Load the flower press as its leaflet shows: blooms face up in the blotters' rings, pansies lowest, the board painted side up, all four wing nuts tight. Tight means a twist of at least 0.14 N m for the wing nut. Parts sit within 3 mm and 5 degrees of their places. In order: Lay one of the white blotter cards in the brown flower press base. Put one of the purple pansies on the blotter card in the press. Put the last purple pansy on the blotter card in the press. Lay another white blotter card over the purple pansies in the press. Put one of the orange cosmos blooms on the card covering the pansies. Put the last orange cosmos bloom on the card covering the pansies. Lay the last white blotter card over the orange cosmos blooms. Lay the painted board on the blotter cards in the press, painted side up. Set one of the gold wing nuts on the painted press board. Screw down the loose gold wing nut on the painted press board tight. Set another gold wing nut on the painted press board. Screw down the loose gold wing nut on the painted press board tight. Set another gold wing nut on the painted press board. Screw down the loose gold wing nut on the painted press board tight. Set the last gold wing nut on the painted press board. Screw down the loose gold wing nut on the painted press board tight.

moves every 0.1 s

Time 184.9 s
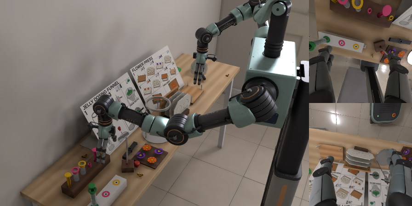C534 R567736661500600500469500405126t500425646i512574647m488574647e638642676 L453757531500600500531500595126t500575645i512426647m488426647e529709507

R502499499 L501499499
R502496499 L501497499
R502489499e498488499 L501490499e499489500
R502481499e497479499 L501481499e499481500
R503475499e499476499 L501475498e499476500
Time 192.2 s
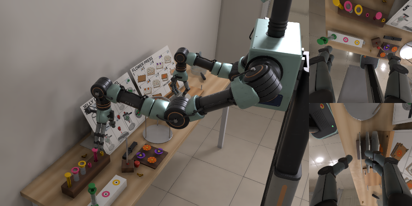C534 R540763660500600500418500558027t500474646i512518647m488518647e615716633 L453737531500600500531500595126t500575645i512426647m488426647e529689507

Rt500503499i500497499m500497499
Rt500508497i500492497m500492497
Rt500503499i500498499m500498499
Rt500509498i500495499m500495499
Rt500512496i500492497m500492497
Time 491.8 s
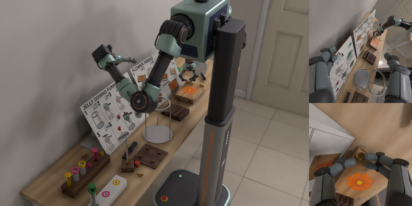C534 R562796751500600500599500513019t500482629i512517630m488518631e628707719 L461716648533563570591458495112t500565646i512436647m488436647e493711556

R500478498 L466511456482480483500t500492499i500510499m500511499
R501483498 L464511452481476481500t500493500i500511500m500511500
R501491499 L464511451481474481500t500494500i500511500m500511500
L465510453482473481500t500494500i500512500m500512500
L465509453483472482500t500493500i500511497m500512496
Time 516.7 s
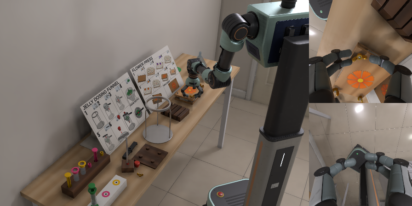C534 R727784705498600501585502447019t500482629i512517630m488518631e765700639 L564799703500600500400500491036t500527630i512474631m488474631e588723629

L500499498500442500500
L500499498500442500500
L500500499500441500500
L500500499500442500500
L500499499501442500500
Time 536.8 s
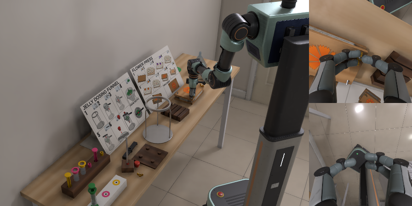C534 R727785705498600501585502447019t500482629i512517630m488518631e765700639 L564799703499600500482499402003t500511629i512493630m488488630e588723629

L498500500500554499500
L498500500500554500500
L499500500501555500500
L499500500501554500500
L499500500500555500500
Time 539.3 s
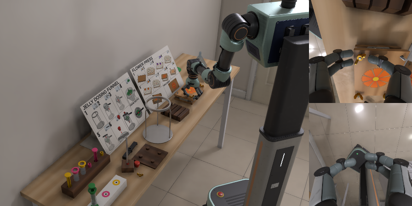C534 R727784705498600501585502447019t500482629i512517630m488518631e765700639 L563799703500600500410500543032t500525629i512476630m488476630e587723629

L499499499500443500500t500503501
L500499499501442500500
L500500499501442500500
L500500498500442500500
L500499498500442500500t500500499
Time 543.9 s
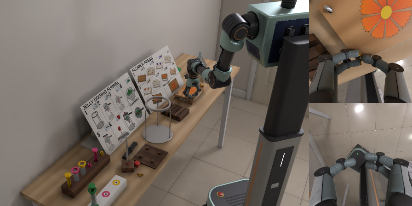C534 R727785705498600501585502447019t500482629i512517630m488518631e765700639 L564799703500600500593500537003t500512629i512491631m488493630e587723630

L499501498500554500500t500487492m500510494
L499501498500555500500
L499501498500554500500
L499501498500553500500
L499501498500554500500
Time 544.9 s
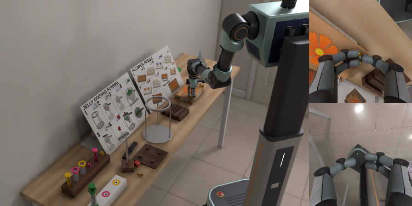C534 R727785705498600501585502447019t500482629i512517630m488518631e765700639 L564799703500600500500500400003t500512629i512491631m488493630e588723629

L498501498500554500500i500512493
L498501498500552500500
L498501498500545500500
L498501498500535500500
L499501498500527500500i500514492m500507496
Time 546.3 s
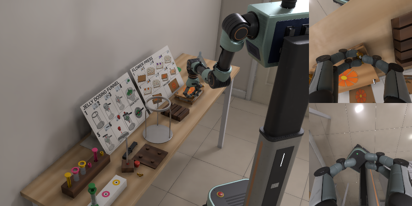C534 R727785705498600501585502447019t500482629i512517630m488518631e765700639 L563799703500600500414500448003t500512629i512487632m488496629e587723630

Lt500494496i500510495m500502498
Lt500500499i500501500m500500499
Lt500501500i500499500m500498500
Lt500503500i500498500m500497500
L499501497500500500500t500504501i500497500m500495501
Lt500507501i500494500m500489501
Lt500504500i500495499m500488501
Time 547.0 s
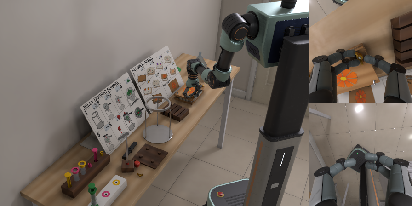C534 R727785705498600501585502447019t500482629i512517630m488518631e765700639 L563799703500600500414500449015t500518630i512481632m488489630e587723629

Lm500490501
Li500501499m500495501
Li500503499m500499500
hold
Li500502500
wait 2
L500498499500478500500t500499500
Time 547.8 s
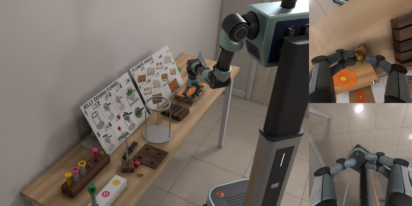C534 R727784705498600501585502447019t500482629i512517630m488518631e765700639 L563799703500600500414500449019t500519629i512482631m488482630e587723629

L500498499500459500500t500496498i500504498m500503499
L500498499500467500500t500492496i500507496m500507497
L500499499500487500500t500488494i500510495m500510495
Lt500498502i500503501m500503501
Lt500501504i500501503m500502503
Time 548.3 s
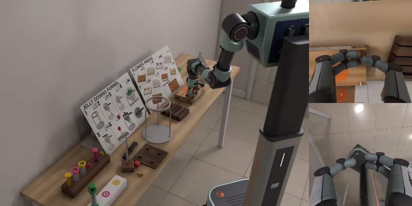C534 R727784705498600501585502447019t500482629i512517630m488518631e765700639 L563799703500600499442500419002t500509625i512489628m488490627e587723629

Lt500506504i500496503m500501503
L499500498t500506503m500504501
Lm500505500
Lm500505500
Lt500498501i500503499m500502499
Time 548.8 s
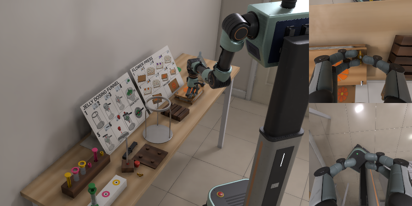C534 R727785705498600501585502447019t500482629i512517630m488518631e765700639 L564799703500600500442500419006t500513627i512486631m488493631e587723629

Lt500493497i500507496m500505496
Lt500489495i500511495m500508494
L499501498500502500500t500490495
L499500498500513500500t500491495i500507497m500510494
L499500498500523500500i500508497
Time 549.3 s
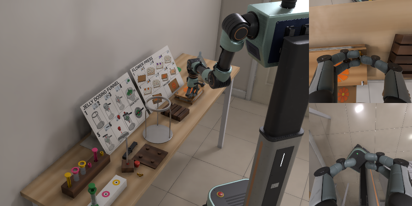C534 R727785705498600501585502447019t500482629i512517630m488518631e765700639 L564799703500600500436500423000t500509627i512490629m488494630e587723629

L499501498500524500500t500490495i500509496m500510494
L499501498501519500500i500511495
L499501499501512500500t500490494i500512494
hold
hold
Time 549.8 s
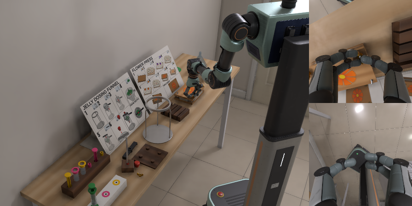C534 R727784705498600501585502448019t500482629i512517630m488518631e765700639 L564798703500600500418500442001t500509628i512487631m488495630e587723629

Li500514493m500508495
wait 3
Lt500495497i500508497m500504498
Lt500500499i500501500m500501500
Lt500502500i500499500m500498500
Lt500503500i500497500m500496500
Lt500504500i500496500m500495500
Lt500508501i500493500m500489500
Lt500509503i500495500
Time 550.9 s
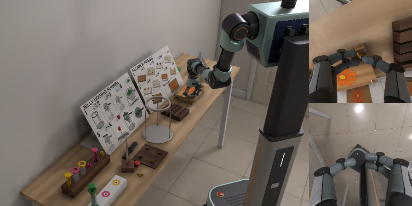C534 R727785705498600501585502447019t500482629i512517630m488518631e765700639 L563799703500600500418500443010t500513627i512482631m488490630e587723629

L499500498t500508504i500499500
Lt500502502i500502500
hold
hold
hold
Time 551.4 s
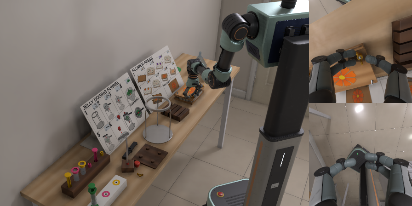C534 R727784705498600501585502447019t500482629i512517630m488518631e765700639 L563799703500600500417500444019t500519630i512482631m488483630e587723629

L500489499
L499478497t500499500i500501500
L498476484500498500500
L496480468500496501500
L494488453501495501500
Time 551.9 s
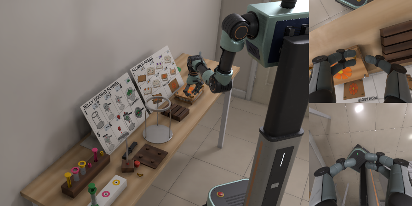C534 R727785705498600501585502447019t500482629i512517630m488518631e765700639 L562790695499600501420499441018t500518630i512483631m488483630e588725621

L491496442501496502500
L490502436500498502500
L490505438500499502500
L490508438499501502500
L490509438498503502500
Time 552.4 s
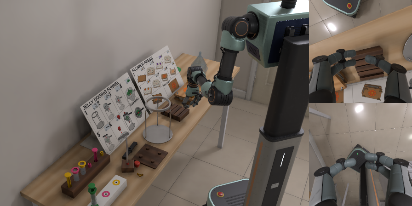C534 R727784705498600501585502447019t500482629i512517630m488518631e765700639 L557792662495600501421496439018t500518630i512483631m488483630e582722589

L490509439498505502500
L489509437498507502500
L487509439497508502500
L486509438496510501500
L484508440496511501500
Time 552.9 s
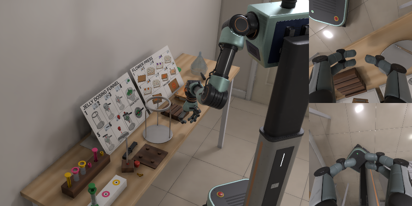C534 R727784705498600501585502447019t500482629i512517630m488518631e765700639 L551796630491600497413491452018t500518630i512483631m488483630e570707563

L482507440496512500500
L480506442495513500500
L477506442494513500500
L473505443494513500500
L470504446494512499500
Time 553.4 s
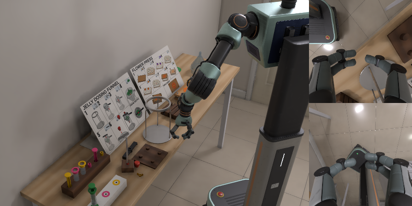C534 R727784705498600501585502447019t500482629i512517630m488518631e765700639 L538800599490599489404487474018t500518630i512483631m488483630e553686552

L466503448494510499500
L463503451494508499500
L459501453494504500500
L457500454495500500500
L456499457496495501500
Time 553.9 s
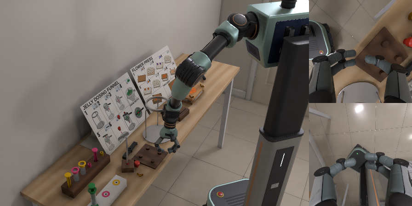C534 R727784705498600501585502447019t500482629i512517630m488518631e765700639 L517801573490598480402487483018t500518630i512483631m488483630e541673554

L454497458497489503500
L454496459499483505500
L454495459501477506500
L457495461504470507500
L462494464506467509500
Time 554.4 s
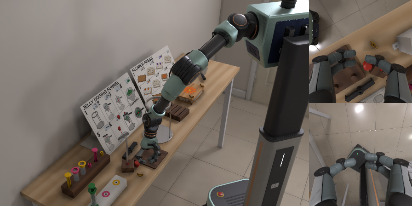C534 R727784705498600501585502447019t500482629i512517630m488518631e765700639 L494799552490597478419479446018t500518630i512483631m488483630e537672558

L469495469507468509500
L479496477507474508500
L489497487505484505500
hold
hold
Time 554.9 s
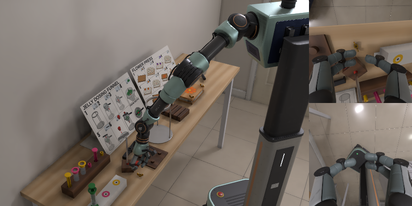C534 R727784705498600501585502447019t500482629i512517630m488518631e765700639 L486798544487598483442479422018t500518630i512483631m488483630e539675558

hold
hold
L500500500
hold
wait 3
L501499500
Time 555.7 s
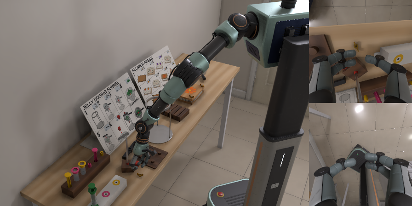C534 R727784705498600501585502447019t500482629i512517630m488518631e765700639 L486798544487598483441478422018t500518630i512483631m488483630e539676558

L502499501
hold
hold
hold
L502506500
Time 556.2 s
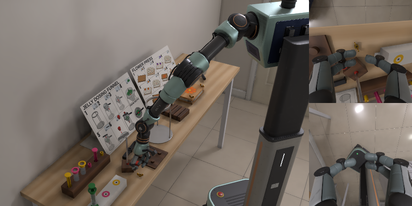C534 R727784705498600501585502447019t500482629i512517630m488518631e765700639 L486798544487598483441478422018t500518630i512483631m488483630e539675558

L503513499500499500500
L505517498499498500500
L504517498499498501500
L503515499
L502513500500500500500
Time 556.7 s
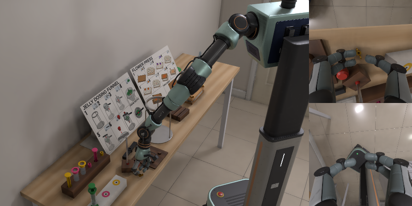C534 R727784705498600501585502447019t500482629i512517630m488518631e765700639 L488806544487597482443478421018t500518630i512483631m488483630e544686561

L501511500
L500509500
L500504500
L501501500
hold
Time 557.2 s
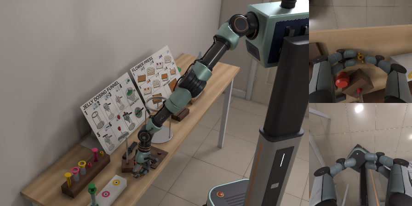C534 R727784705498600501585502447019t500482629i512517630m488518631e765700639 L488810544487598482443478421018t500518630i512483631m488483630e545692564

hold
Lt500496500i500504500m500504501
Lt500495500i500505500
Li500505500m500505500
Lt500496500i500505500m500506500
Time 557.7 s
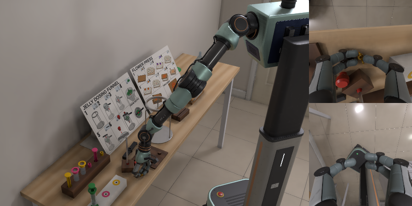C534 R727784705498600501585502447019t500482629i512517630m488518631e765700639 L488810544487598482443478421009t500514630i512488631m488487631e545692564

Lt500497500i500505500m500506500
Lt500496500i500505500m500505500
Lt500496500i500505500m500506500
Lt500500499i500501499m500501499
Lt500498497i500501498m500502498
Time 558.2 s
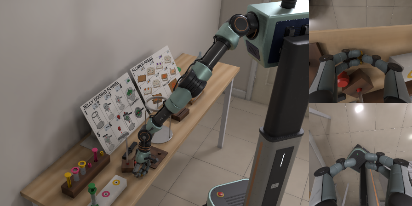C534 R727784705498600501585502447019t500482629i512517630m488518631e765700639 L488810544487597482443478421002t500512631i512492631m488492631e545691564

Lt500496496i500503498m500503497
L500500500t500495496i500503498
Lt500495497i500503499m500504498
Li500502499m500503499
Lt500496497
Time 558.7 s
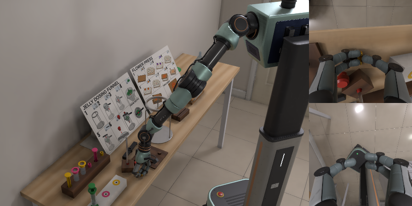C534 R727784705498600501585502447019t500482629i512517630m488518631e765700639 L488810544487598482443478421002t500512630i512492630m488492631e545692564

hold
L500497500
L501488499
L503479500
L508474503
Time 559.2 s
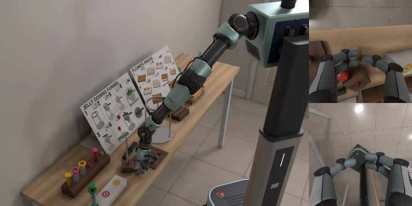C534 R727784705498600501585502447019t500482629i512517630m488518631e765700639 L488804544487597482443478421002t500512630i512492630m488492631e543685560

L513475510501499499500
L522484523501498497500
L529495536502498496500t500495497i500503499m500504498
L535503545503498496500
L537506549504498497500t500496497i500502499m500503498
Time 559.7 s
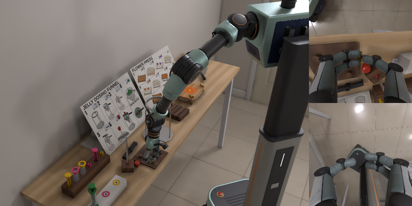C534 R727784705498600501585502447019t500482629i512517630m488518631e765700639 L502800560492599485444483419002t500512630i512492631m488492631e538670557

L539506549505496499500
L540504548506493501500
L541502547506489502500
L541501549507486502500
L540499549509482503500
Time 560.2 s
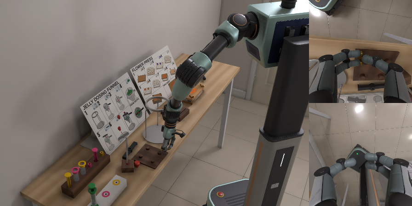C534 R727784705498600501585502447019t500482629i512517630m488518631e765700639 L523802586491599494460491409002t500512630i512492630m488492631e541673554

L539498550509479503500
L536497551509475501500
L532497553509471500500
L527496553508468499500
L522496556508465498500
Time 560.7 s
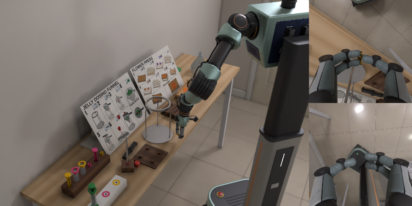C534 R727784705498600501585502447019t500482629i512517630m488518631e765700639 L539801610489599504503504400002t500512630i512492630m488492631e554687552

L517495557507462496500
L512495555505462494500
L507494554504463493500t500495497i500503499
L504494554504463493500
L502494553503463492500
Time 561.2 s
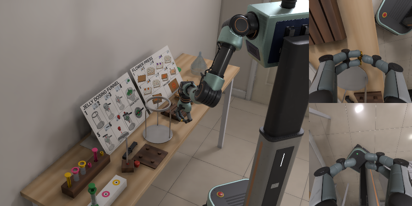C534 R727784705498600501585502447019t500482629i512517630m488518631e765700639 L545798640495600508566509426002t500512630i512492631m488492631e563706565

L500494553502463491500t500494496m500504498
L498493553501464490500
L498492556500463489500i500504498
L497492558499465490500
L497492560499466490500
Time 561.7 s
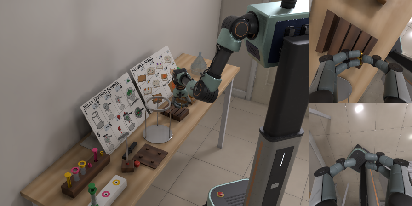C534 R727784705498600501585502447019t500482629i512517630m488518631e765700639 L545794673509599510599492490002t500512630i512492631m488492631e565718591

L497491561498468490500
L497490560498471490500
L497489560498475491500
L498489559498477492500
L498489554498479493500
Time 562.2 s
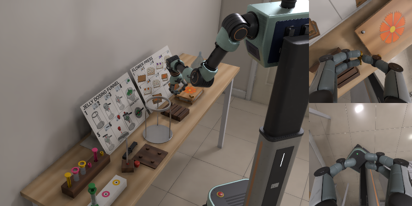C534 R727784705498600501585502447019t500482629i512517630m488518631e765700639 L544789706521597512589476538002t500512630i512492631m488492631e565719624

L499491543498483494500
L499494525499490497500
L500497508500496499500t500495497i500503499m500504499
L500499498m500503499
Li500502499
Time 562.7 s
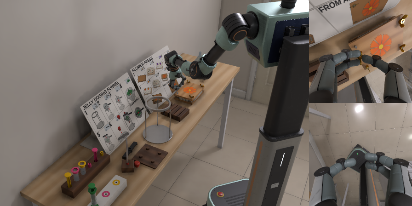C534 R727785705498600501585502447019t500482629i512517630m488518631e765700639 L543788715523596514582473550002t500512630i512492631m488492631e564715637

hold
hold
hold
hold
hold
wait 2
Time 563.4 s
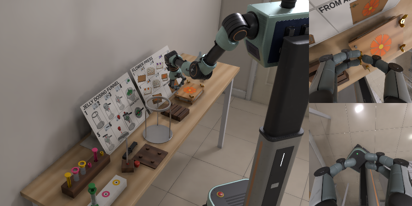C534 R727784705498600501585502447019t500482629i512517630m488518631e765700639 L543788715523596514583473549002t500512630i512492631m488492631e564715637

hold
L499499498
hold
hold
hold
L500503499
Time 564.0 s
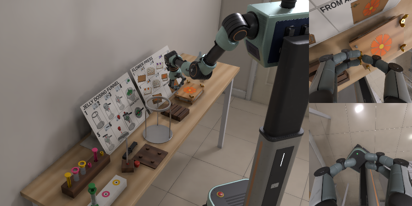C534 R727784705498600501585502447019t500482629i512517630m488518631e765700639 L543788714523596514583473549002t500512630i512492631m488492631e564715636

L499508500
L498511502
L498511503
L498510502
L499509500
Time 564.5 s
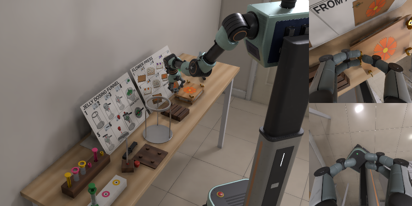C534 R727784705498600501585502447019t500482629i512517630m488518631e765700639 L542794716523596513583473550002t500512630i512492631m488492631e564713640

L499506500
L500505499
L500504499
L500504499
L500503499
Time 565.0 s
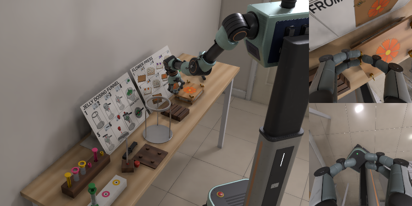C534 R727784705498600501585502447019t500482629i512517630m488518631e765700639 L542797716523596514583473549002t500512630i512492631m488492631e564712642

L500503498
hold
hold
hold
Lt500498498i500501499m500501499
Lt500500499i500501500m500501500
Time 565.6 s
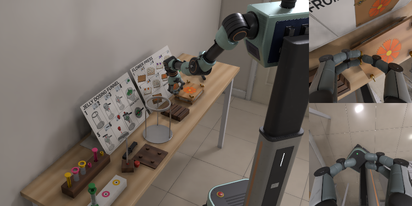C534 R727784705498600501585502447019t500482629i512517630m488518631e765700639 L542797716523596514583473549002t500512630i512492631m488492631e564712642

Lt500502500i500498500m500498500
Lt500503500i500496500m500497500
Lt500504500i500495500m500495500
Lt500507500i500491500m500491500
L500500500t500505500
